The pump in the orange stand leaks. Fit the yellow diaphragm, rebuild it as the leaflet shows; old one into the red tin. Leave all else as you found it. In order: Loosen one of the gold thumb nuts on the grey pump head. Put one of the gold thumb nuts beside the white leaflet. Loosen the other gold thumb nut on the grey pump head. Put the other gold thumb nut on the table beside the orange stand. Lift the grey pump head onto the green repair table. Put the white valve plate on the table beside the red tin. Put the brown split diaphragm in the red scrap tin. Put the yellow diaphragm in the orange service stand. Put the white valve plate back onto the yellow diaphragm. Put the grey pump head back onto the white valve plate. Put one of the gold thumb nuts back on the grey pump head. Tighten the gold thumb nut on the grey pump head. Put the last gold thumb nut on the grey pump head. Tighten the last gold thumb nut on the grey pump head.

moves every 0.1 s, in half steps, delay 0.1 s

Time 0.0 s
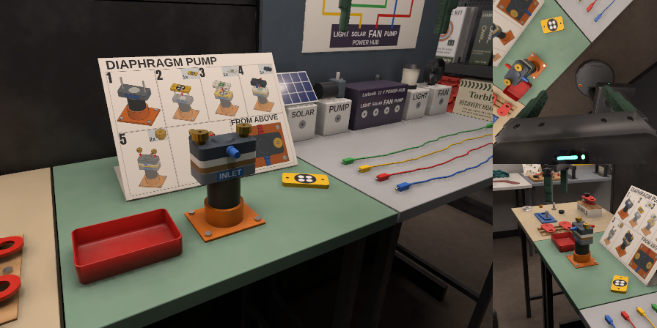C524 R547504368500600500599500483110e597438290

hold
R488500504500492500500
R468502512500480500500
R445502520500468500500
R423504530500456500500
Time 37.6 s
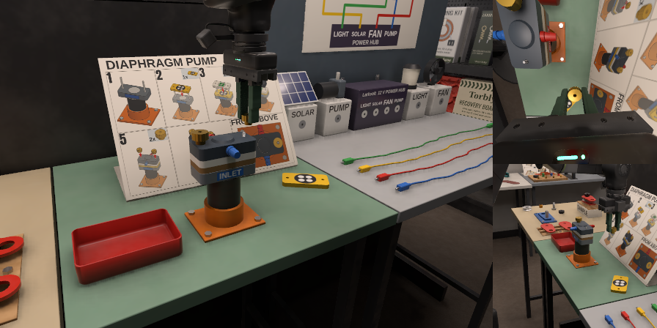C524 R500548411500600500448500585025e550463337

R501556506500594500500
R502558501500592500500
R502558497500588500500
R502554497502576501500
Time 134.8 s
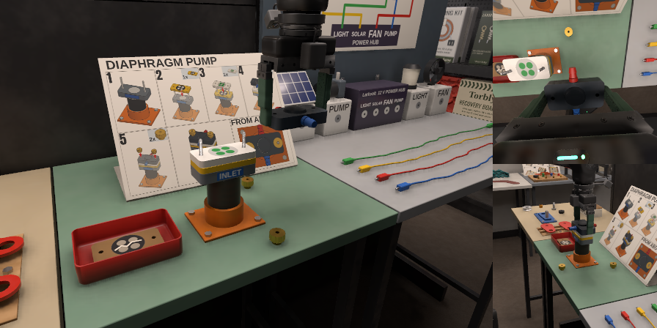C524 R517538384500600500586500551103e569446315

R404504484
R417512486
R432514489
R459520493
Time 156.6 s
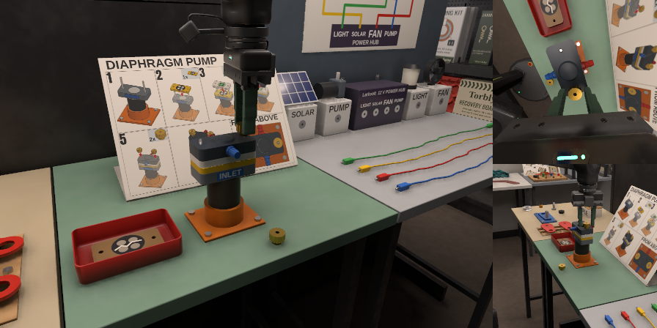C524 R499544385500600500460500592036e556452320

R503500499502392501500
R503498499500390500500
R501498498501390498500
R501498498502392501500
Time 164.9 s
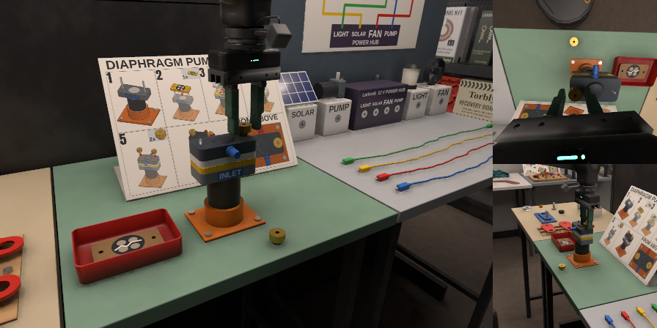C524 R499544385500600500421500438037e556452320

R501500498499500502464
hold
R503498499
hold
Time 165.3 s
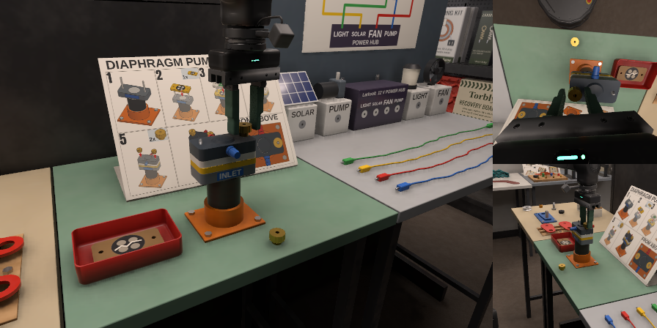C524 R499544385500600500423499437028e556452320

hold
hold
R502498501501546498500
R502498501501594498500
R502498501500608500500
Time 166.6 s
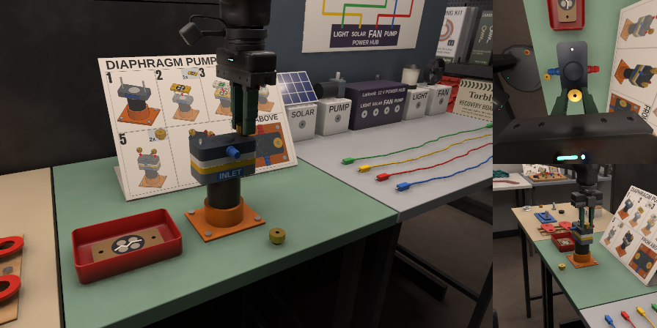C524 R498544385499600500456499590026e556452320

R506498499498610499500
R506498499498610499500
R506498499498610499500
R506498499498608499500
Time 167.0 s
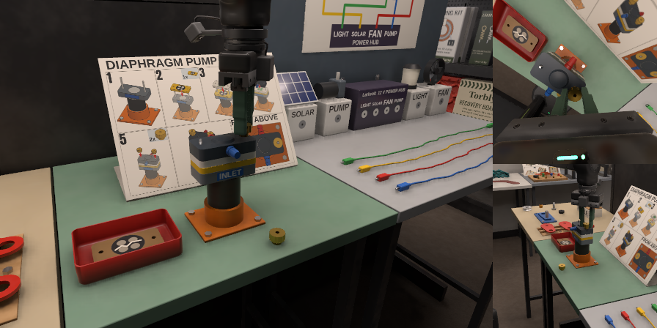C524 R498544385499600500537500593026e556452320

R504498498498608499500
R504498498500610500500
R504498498499610502500
R504498498499610502500
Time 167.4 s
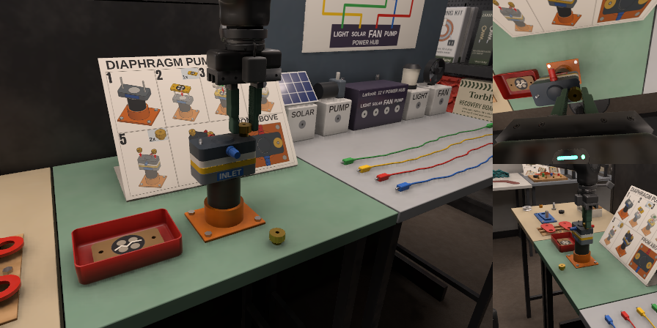C524 R498544386500600501594500535026e556452320

R504498498499610502500
R504498498499610502500
R504498498499610502500
R502498497499610502500
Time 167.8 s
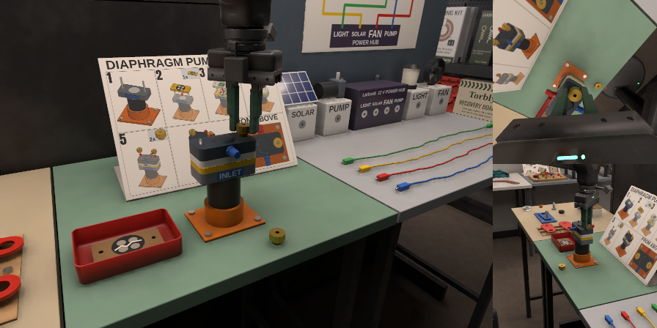C524 R499544386500600500589500454026e556452320

R502498497500610500500
R501498498500608500500
R501498498500608500500
R501498498500610500500
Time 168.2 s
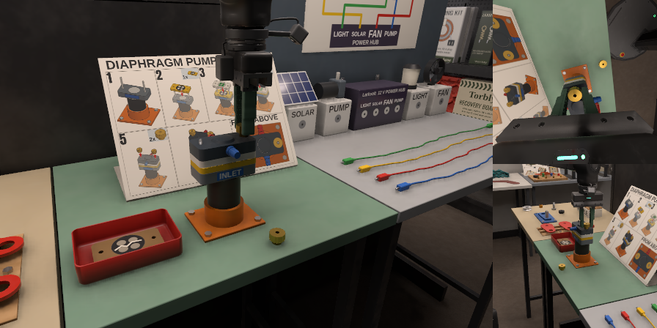C524 R499545385500600500516500401026e556452320

R501498498500602500510
R503498499500562500500
R503498499500522500500
hold
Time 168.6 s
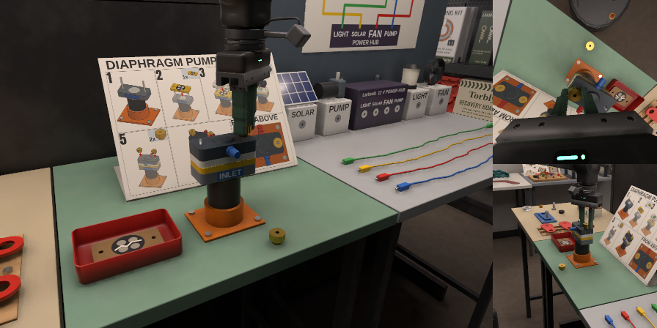C524 R499545385500600500459500409026e556452320

R501498498500492500500
R501498498500452500500
R501500498500412500500
R503500499500394500500
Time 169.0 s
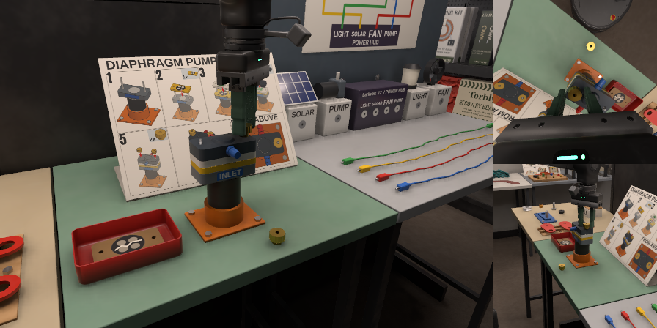C524 R499544385500600500472500404036e556452320

R503498499500392500500
R503498499499392502500
R501498498499392502500
R501498498500392500500
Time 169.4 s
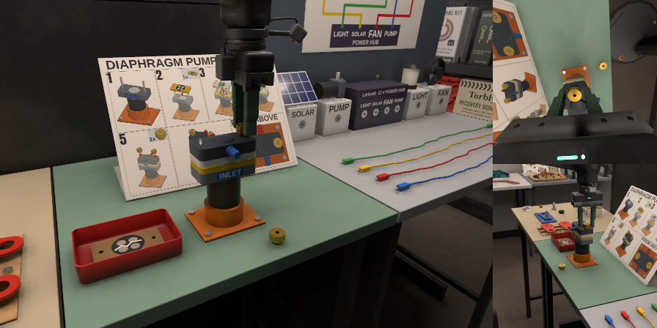C524 R499544385500600500550500414036e556452320

R501498498500390500500
R501500498500390500500
R503500499500392500500
R503498499502392501500
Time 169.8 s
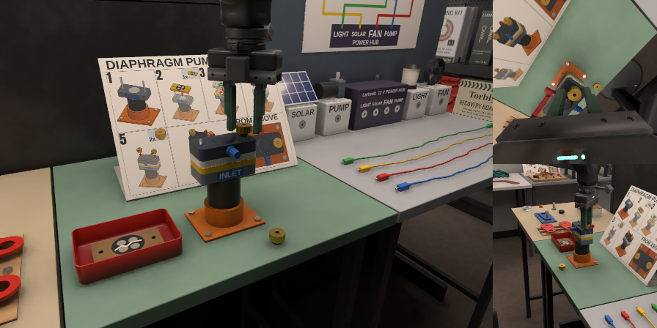C524 R499544385500600500598500479036e556452321

R503498499502392501500
R501498498500392500500
R501500498500390500500
R501500498500390500500
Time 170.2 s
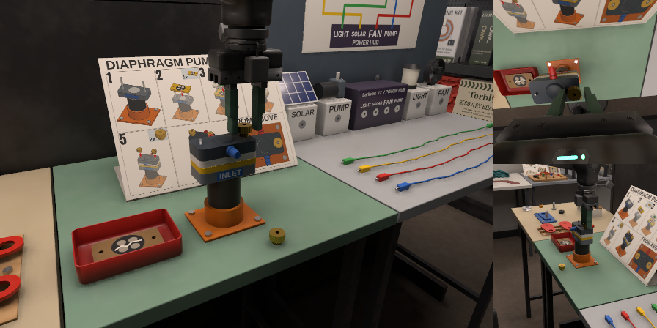C524 R499544385500600500582500558036e556452320

R503498499500392500500
R502498501500392500500
R503498499502392501500
R501498498502392501500
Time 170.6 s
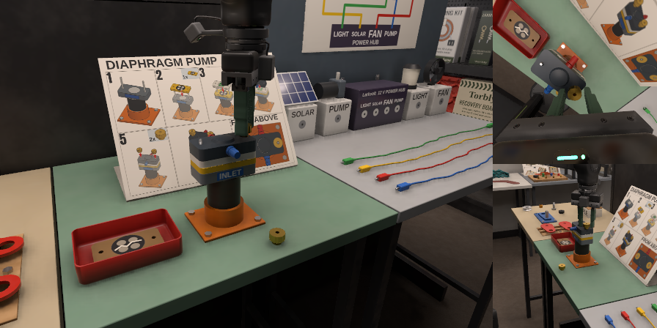C524 R499544385500600499512501599036e556452321

R501498498500392500500
R501500498500390500500
R503500499502390501500
R503498499502392501500
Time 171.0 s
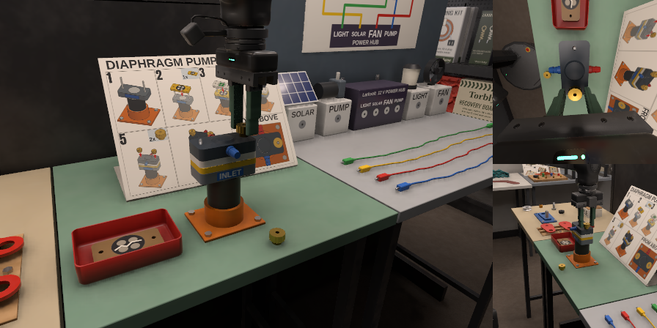C524 R499544385500600499435500576036e556452321

R501498498500392500500
R501498498500392500500
R501500498502392501500
R503498499502392501500
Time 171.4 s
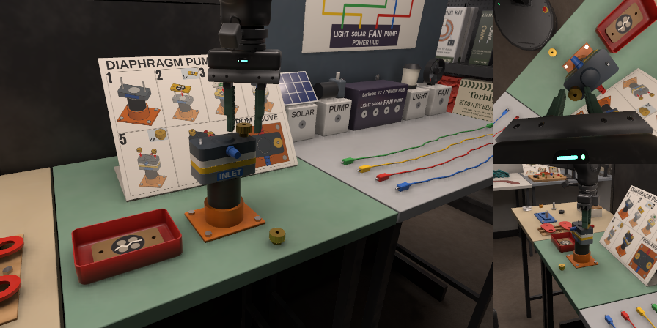C524 R499544385500600500400500503036e556452321

R503498499500398500500
R501498498500436500500
R501500498
hold
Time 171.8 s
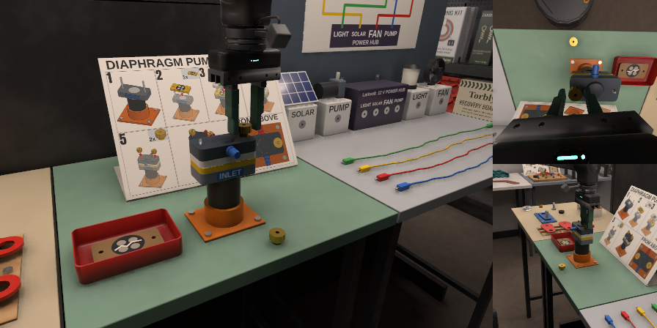C524 R499544385500600500421500439036e556452320

R503498499500500500464
hold
hold
hold
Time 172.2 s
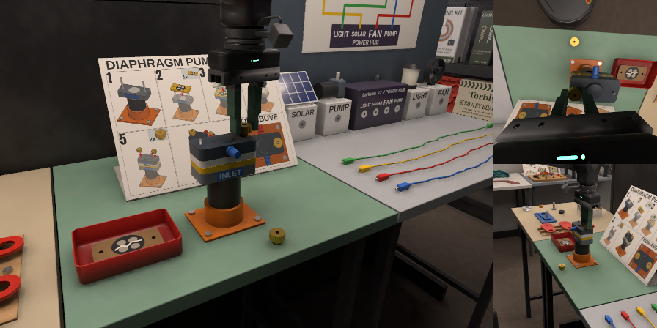C524 R499544385500600500422500438026e556452320

hold
hold
R503500499500544500500
R503500499500590500500
R503500499500604500500
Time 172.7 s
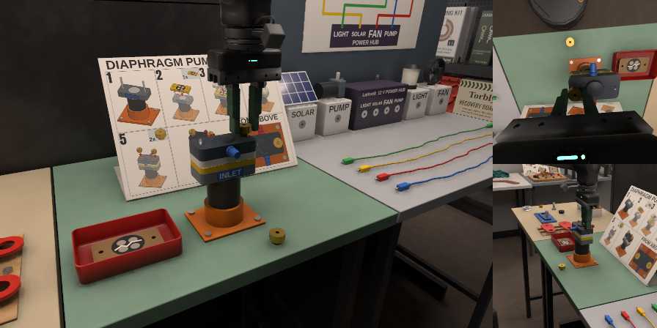C524 R499544385500600500409500458026e556452320

R503500499500604500500
R503500499500604500500
R503500499500604500500
R504500501500604500500
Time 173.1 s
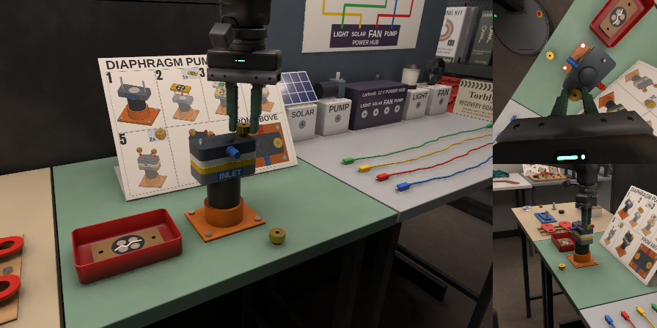C524 R498544385500600500406500535026e556452320

R504500501500604500500
R504500501500604500500
R504500501500604500500
R504500501500604500500
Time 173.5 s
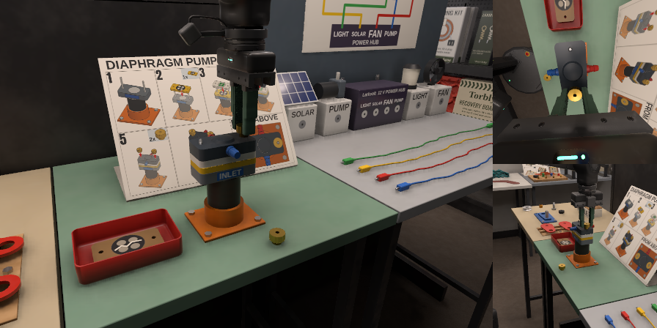C524 R498544385500600500459500591026e556452320

R506500499500606500500
R506500499500606500500
R506500499500604500500
R506500499500604500500
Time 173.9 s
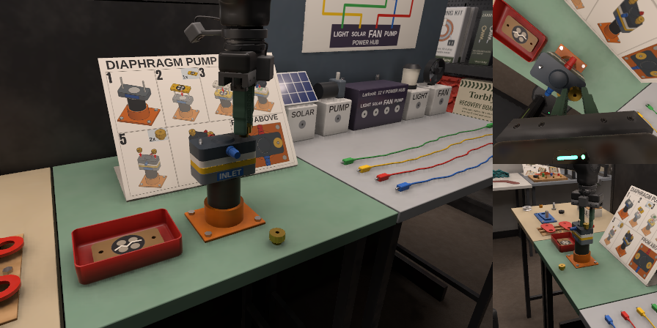C524 R498544385500600500537500593026e556452320

R504500498500604500500
R504500498500604500500
R504500498499604502500
R504500498499604502500
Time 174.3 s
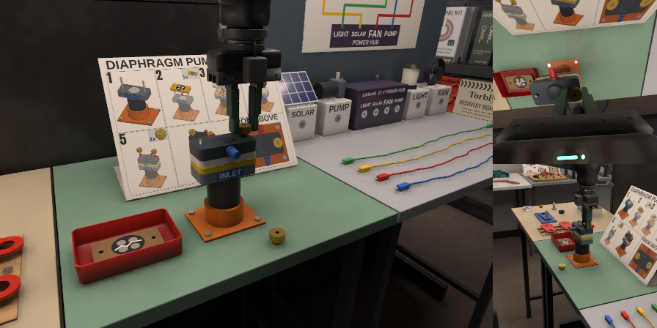C524 R498544386500600501592500539026e556452320

R504500498499604502500
R504500498499606502500
R504500498499606502500
R504500498499604502500
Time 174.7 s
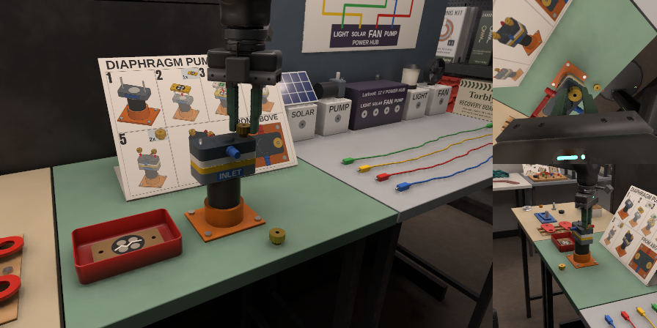C524 R499545386500600501592500461026e556452320

R504500498499604502500
R502500497500604500500
R501500498500604500500
R501500498500606500500
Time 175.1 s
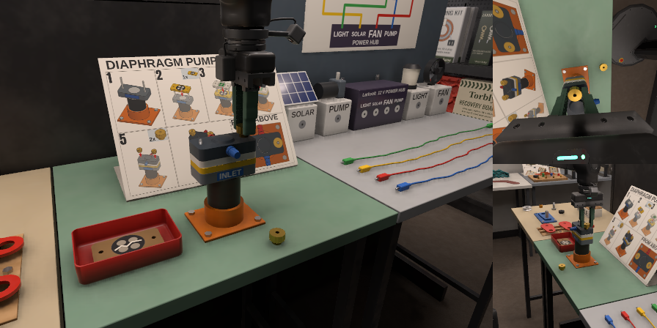C524 R499545385500600500537500407026e556452320

R503500499500598500500
R503500499500560500500
R501500498500524500500
hold
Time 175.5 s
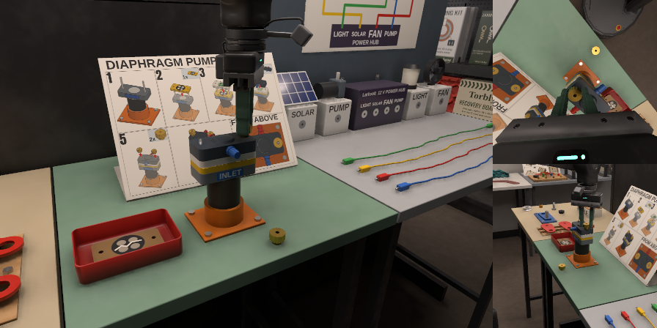C524 R499545385500600500483500402026e556452321

hold
R501500498499502502517
hold
hold
R501500498500502500500
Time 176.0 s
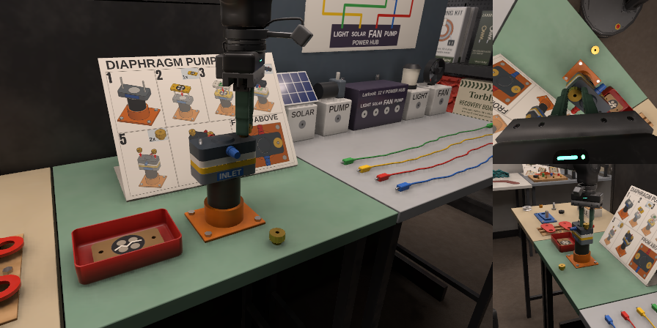C524 R499545385500600500482500402025e556452321

hold
R503498499
hold
hold
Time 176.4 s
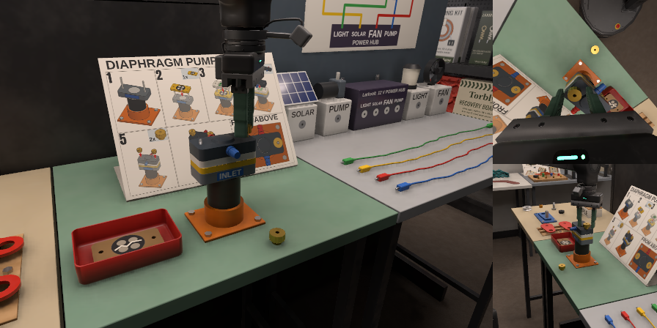C524 R499545385500600500481500402042e556452321

hold
R501476498
R502456497500494500500
R514456483500464500500
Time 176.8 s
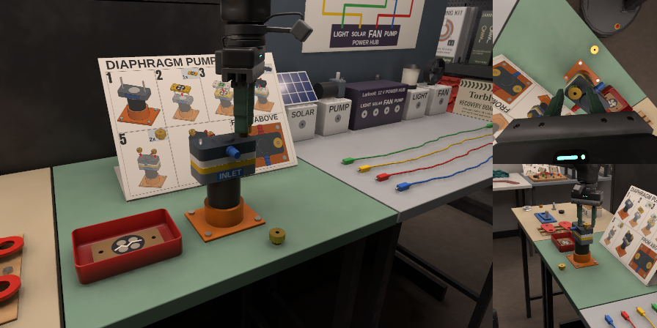C524 R499541385500600500481500402042e557452320

R523470467500432500500
R532486454500412500500
R536498447500406500500
R534512451500404500500
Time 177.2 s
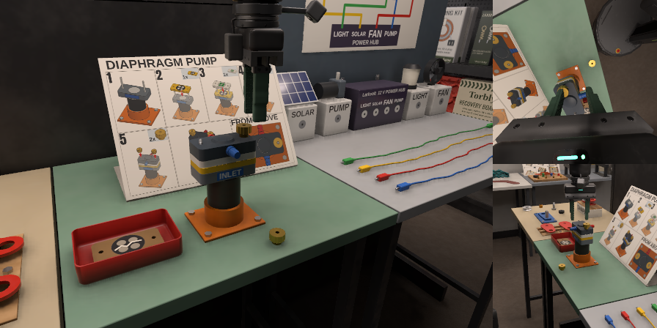C524 R504536378500600500534500406042e563448314

R527526461500402500500
R522538469500402500500
R517546475500404500500
R516554480500404500500
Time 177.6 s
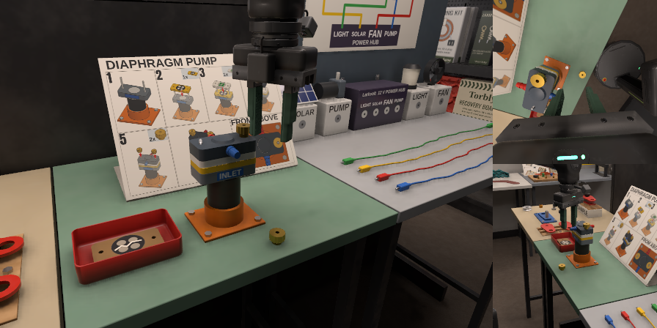C524 R509543369500600501589500454042e568445309

R514560483500402500500
R510564485500402500500
R508566488500404500500
R508566488500404500500
